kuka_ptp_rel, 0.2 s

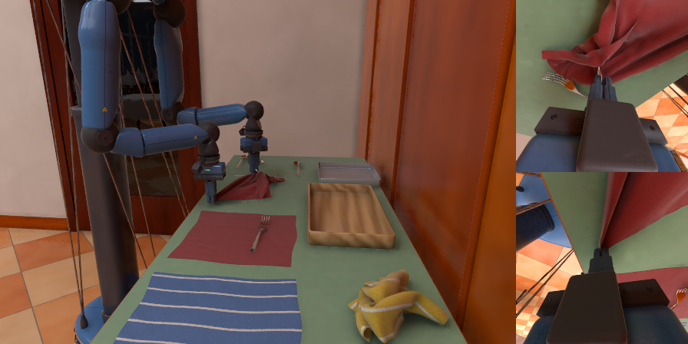R joints -42 -15 107 0 -91 -49, 274 -42 20, 0 1 -100, 100 1 0, 2. L joints -5 -8 107 1 -100 -58, 383 189 59, -1 -1 -100, -89 -46 1, 6. Torso joints 728. Base. Camera 597 -1183 468, -14 95 -29, 99 14 -1

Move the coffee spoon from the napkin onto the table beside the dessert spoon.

R: GRIP(2.4)
L: PTP_REL {A1 1.99, A2 -1.07, A3 1.48, A4 -0.01, A5 -0.41, A6 -1.99}
L: GRIP(3.8)
